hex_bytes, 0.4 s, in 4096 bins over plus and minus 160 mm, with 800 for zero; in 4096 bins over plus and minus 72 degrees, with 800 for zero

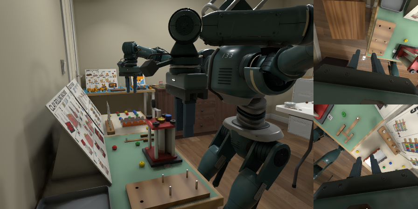R -131 147 1003, 0 100 0, -98 0 20, 25. L 58 146 412, 0 100 0, -29 0 96, 33. Base. Camera 372, 0 22 98, 100 1 0

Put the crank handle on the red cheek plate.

done
